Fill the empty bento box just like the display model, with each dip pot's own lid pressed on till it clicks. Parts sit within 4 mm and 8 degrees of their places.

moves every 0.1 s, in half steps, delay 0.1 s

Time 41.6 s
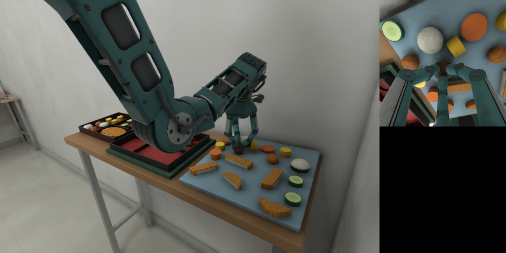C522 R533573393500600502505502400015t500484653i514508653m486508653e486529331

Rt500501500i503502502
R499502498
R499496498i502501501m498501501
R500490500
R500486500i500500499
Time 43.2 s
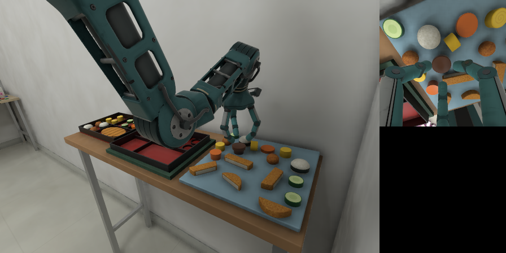C522 R533567393505600493505492400046t500468653i527515653m473515653e486528334

R499514498492500496500
R500506500
hold
hold
R501518502
R501536502
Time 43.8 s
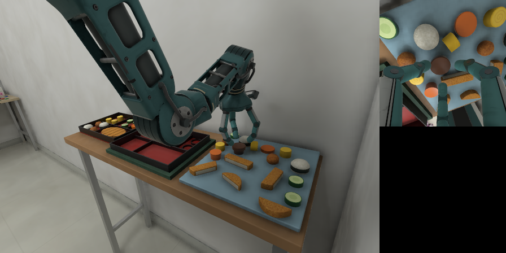C522 R533569392508599487505487401049t500467653i528516653m472516653e486528335

R501538502
R501524502
hold
R499504498
hold
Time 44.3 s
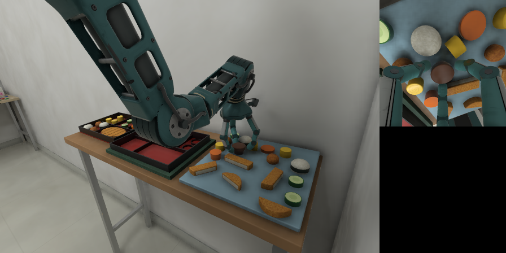C522 R533576393508599487505487401049t500467653i528516653m472516653e485528335

hold
Rt500503500i497498500m503498500
Rt500505500i495497500m505497500
Rt500505500
Rt500505500i496497500m504497500
Rt500503499i496497498m505497498
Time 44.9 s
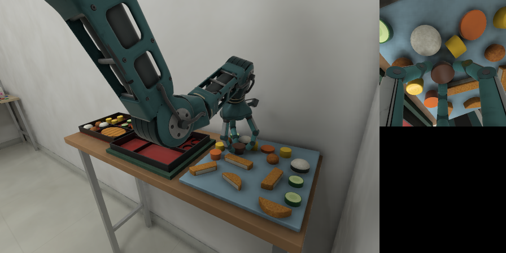C522 R533576392508599488505487401041t500471653i525515653m475515653e485528334

Rt500504498i494496497m506496497
hold
Ri495497498
Rm505497498
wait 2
R500470500
